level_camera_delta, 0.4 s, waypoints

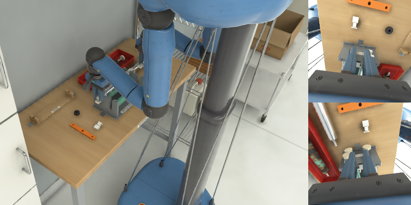R 40 1030 1399, -5 100 -7, 83 0 -55, 19. L -151 1022 1115, 3 100 6, -84 -1 54, 19. Base. Camera 1992, 6 68 73, 100 -9 0

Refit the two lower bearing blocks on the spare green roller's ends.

R497507455507500495490 L540516515493501504490 B500501500
